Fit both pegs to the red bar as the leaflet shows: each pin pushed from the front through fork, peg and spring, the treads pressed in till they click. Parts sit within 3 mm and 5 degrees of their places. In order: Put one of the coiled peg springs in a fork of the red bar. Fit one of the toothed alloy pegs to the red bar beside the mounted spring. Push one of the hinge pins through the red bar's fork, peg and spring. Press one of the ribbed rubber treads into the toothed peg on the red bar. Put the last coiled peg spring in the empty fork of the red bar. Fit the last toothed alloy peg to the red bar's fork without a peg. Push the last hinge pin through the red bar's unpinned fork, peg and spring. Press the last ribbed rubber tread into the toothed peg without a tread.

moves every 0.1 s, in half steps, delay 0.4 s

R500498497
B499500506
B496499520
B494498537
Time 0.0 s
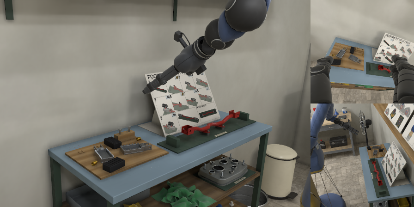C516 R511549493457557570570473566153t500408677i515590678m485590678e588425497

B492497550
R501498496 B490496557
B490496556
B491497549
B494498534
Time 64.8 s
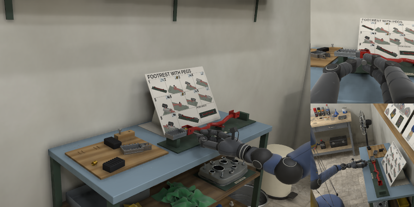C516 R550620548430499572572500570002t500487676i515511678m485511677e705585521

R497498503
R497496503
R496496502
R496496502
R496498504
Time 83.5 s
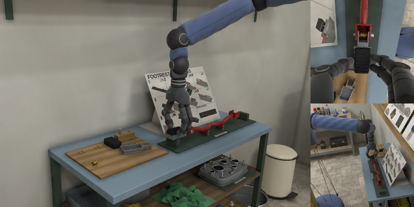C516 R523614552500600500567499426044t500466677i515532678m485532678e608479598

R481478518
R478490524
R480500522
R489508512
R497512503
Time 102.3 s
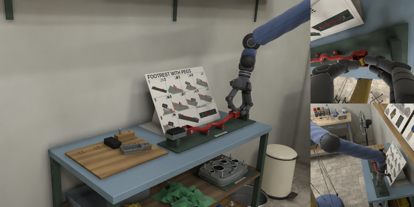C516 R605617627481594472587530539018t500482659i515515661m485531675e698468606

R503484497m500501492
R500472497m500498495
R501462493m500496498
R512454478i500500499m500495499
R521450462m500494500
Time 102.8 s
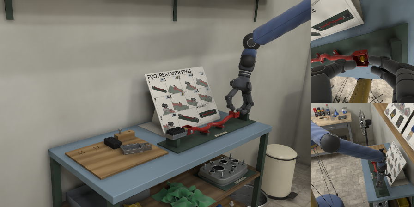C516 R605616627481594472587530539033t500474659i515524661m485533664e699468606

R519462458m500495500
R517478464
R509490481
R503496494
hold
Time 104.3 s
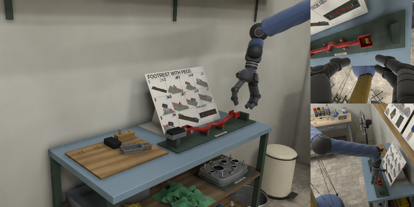C516 R610604619481594472587530539106t500436679i515564680m485564680e711465603

R491482492t500503499i500496500m500496500
R481468482500502500500t500512500i500488500m500488500
R463464469508508500500i500488500m500488500
R450468457521512500500t500510500i500489500m500489500
R445474450536516503500t500507500i500489500m500489500
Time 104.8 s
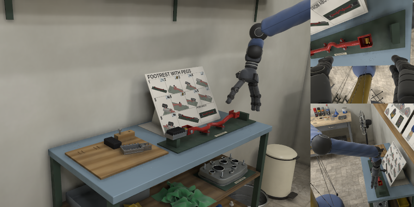C516 R609604618481594472587529539153t500409677i515590678m485590678e711465603

R444480452547520508500t500506500i500489500m500489500
R450488454551522512500t500506500i500489500m500489500
R453492454550522516500t500507500i500489500m500489500
R453494454548522519500t500507500i500488500m500489500
R450498454545522522500t500508499i500488500m500489500e446514518
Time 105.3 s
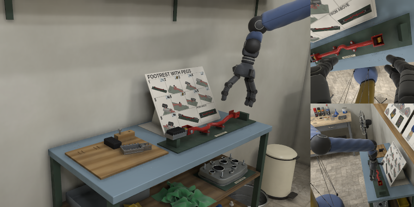C516 R597596610478597493591523535124t500425677i515571678m485571678e713464602

R441498449538524527500t500509499i500488500m500489500e425516523
R428498440528526531500t500509500i500488500m500488500
R422500434509526532500t500509500i500495500m500490500
R418500433490526532500t500509500i500495500m500495500
R414498434479526532500t500509500m500497500
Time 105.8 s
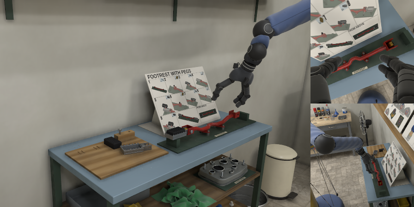C516 R584595600467587537593524527099t500434677i515555678m485556678e704467605

R412496436474524531500t500501500i500499500e427518506
R415496436472524528500t500507499i500492499m500492499
R415496436473524527500t500504500i500499500m500499500
R414498434471524525500t500505500m500501500
R415496436470524527500t500503500e437526494
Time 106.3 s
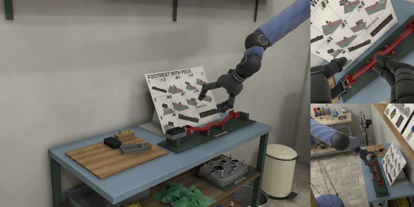C516 R560595582454575548585552500072t500449677i515544678m485543678e674475610

R414494437470524524500e435524494
R414496434470524524500e435530492
R414498434470522521500e437532489
R414498434468522520500e439532487
R412504436465522517500e438534482
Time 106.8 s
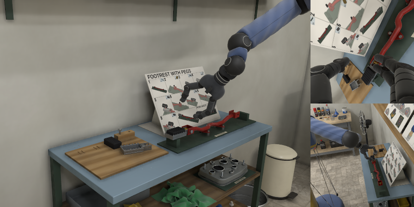C516 R535595565446574539565567464065t500455676i515542678m485542678e652483608

R411508435462520512500e437534480
R414516437465518506500e431534475
R412524436470518503500e421540468
R421528441477516501500e423538465
R434532448485514502500e433536466
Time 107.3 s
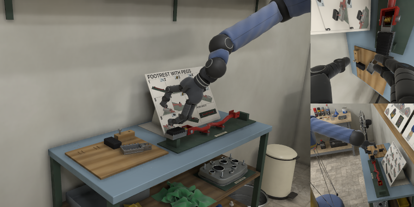C516 R510596547440575528542559431064t500456676i515542678m485542678e631493603

R456528465490510502500
R478526480496506502500
R492516490499502501500
hold
hold
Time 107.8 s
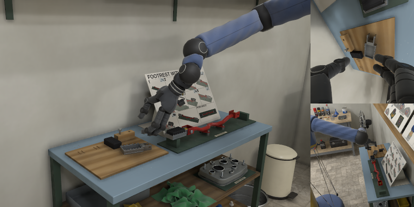C516 R489604532442579520528542414064t500456676i515542678m485542678e612503594

R500498497501500499500
R493506502498500493500
R487512505495500485500
R485514508490500472500
R483514509487500461500
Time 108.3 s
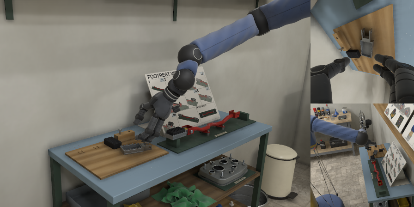C516 R487608530442579520527541413064t500456676i515542678m485542678e610505592

R483516509485500448500
R483518509483500444500e388476441
R485520508483500447500
R490524505488500454500e398482431
R497534500493500472500e424486447
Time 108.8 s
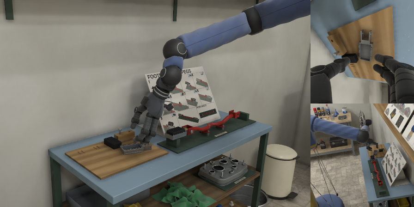C516 R483613532463592512535526410064t500456676i515542678m485542678e595503585

R499540499498500487500e459500465
R503534500
R503524497
hold
R500502497
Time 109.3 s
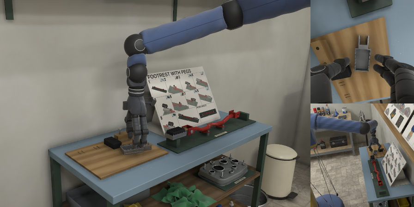C516 R481622534500600501541501409064t500456676i515542678m485542678e575499572

hold
hold
R503496497t500504500i500496500m500496500
Rt500512500i500488500m500488500
R501496499i500488500m500488500
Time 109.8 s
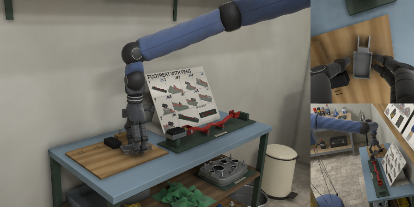C516 R481626534501600501541500409064t500456676i515542678m485542678e574500571

R501496499t500512500i500487500m500488500
Rt500502499i500498499m500498499
Rt500507498i500495498m500495498
Rt500513496i500491497m500491497
Rt500514496i500490497m500490497
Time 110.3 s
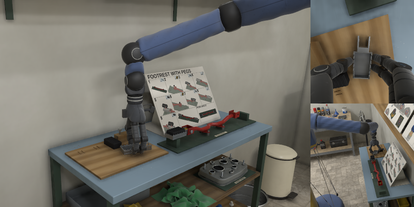C516 R481626534501600501541500409046t500465677i515533679m485533679e574500571

R501492496t500515496i500488497m500488497
R503478497
R503458500500502503500
R509436502502508507500
R517424508505514515500e540464545
R529426516510518528500e572460566
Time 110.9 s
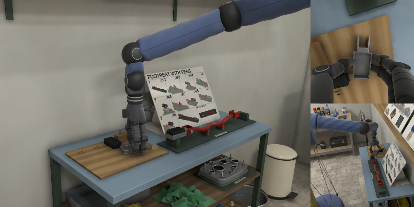C516 R482626534501600501541500409044t500466676i515532678m485532678e575500571

R538432521512522541500e601472576
R546444523512524549500
R549452526514524553500
R554462530514524553500
R558468534511526550500
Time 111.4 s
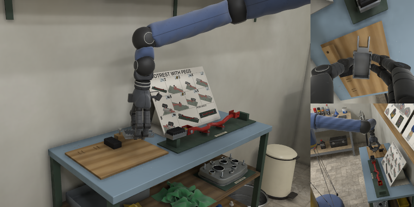C516 R486608538484598507529512405044t500466676i515532678m485532678e591490587

R570472545503532544500e642518540
R579478553496536534500e635508534
R582488559488538525500e623504526
R585496561482540516500e610500519
R582496561479542514500e598496514
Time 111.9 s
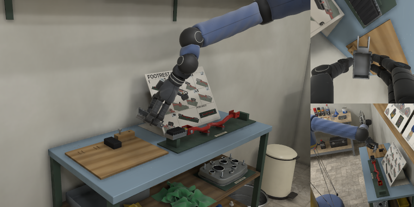C516 R499597547445579527494528404044t500466676i515532678m485532678e626494602

R581498560479542514500e592492509
R580498557481542512500e588490507
R582498559479544514500e586486503
R578496557481544515500
R579496559481546515500
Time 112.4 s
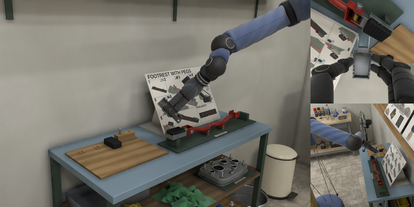C516 R522594565443573538454510412044t500466676i515532678m485532678e655494607

R578496557482546516500
R579498556484544518500
R579496556484544518500
R579496556485544516500e566470496
R578496557487544518500
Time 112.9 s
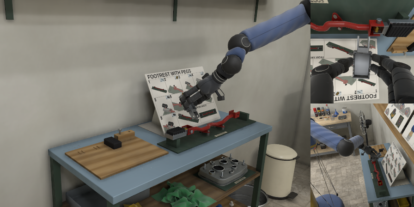C516 R544594583451574546422485440044t500466676i515532678m485532678e677490607

R579496559487546518500
R582496559487544518500
R581496560488542519500
R582498561488542516500
R583500560484540512500
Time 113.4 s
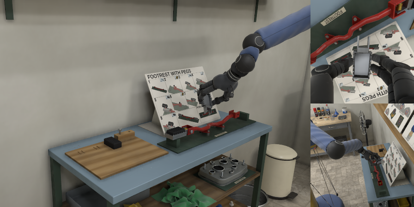C516 R567595600459574554409464481044t500466676i515532678m485532678e696483605

R573502556473536503500
R566506555460534493500
R557510550451530485500
R554512547448526482500
R553514546448526482500
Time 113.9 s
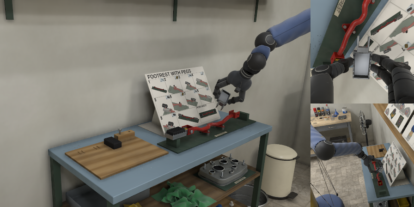C516 R589596617471577556416451523044t500466676i515532678m485532678e711474602

R553518543450524484500e469506510
R548522539458520486500e465506511
R541524535468518490500e466514510
R529524521481514494500
R519522512493508496500
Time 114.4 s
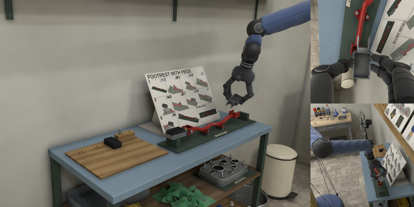C516 R606601631493598520423482561044t500466676i515532678m485532678e710472603

R510512504497504497500
hold
hold
hold
hold
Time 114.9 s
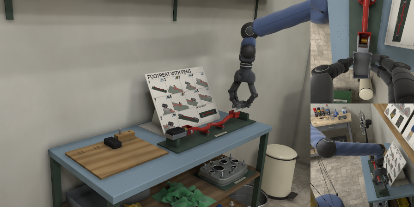C516 R615609638501600499432501573044t500466676i515532678m485532678e705474604

R500498497501500501500
R499502499
R499504501502500504500
R500504500
R501502499
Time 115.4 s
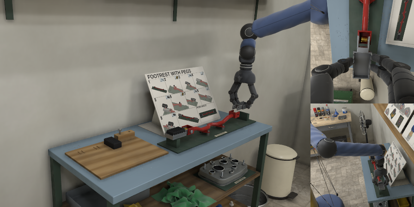C516 R614609638501600499432501573044t500466676i515532678m485532678e705474604

R500502497
R500502497
R501500496
R501500496
R501504496
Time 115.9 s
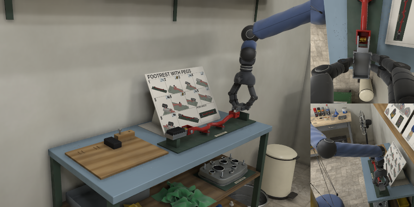C516 R614611638499600500432499573044t500466676i515532678m485532678e705475604

R500506497
R500506497
R500506497
R500506497
R501506496
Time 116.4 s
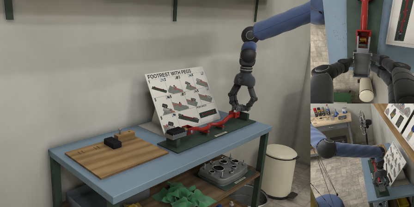C516 R614613638499600500432499573044t500466676i515532678m485532678e705475604

R501506496
R500494497
hold
R500496497
hold
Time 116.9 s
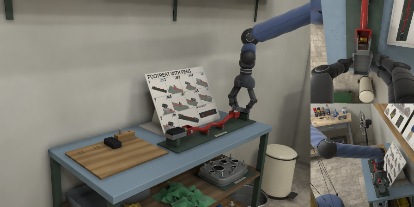C516 R614615638499600500432499573044t500466676i515532678m485532678e704476604

hold
hold
hold
hold
hold
hold
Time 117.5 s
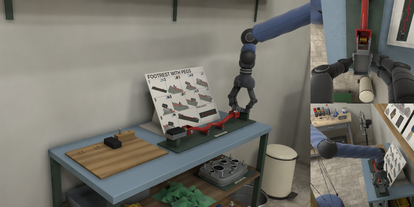C516 R614615638499600500432499573044t500466676i515532678m485532678e704476604

hold
hold
hold
hold
hold
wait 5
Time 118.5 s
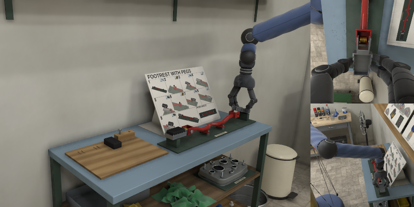C516 R614615638499600500432499573044t500466676i515532678m485532678e704476604

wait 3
R500492497503500497500
R498490496505500494500
R498488493512498487500
R498486493519498482500
R498484493522500479500
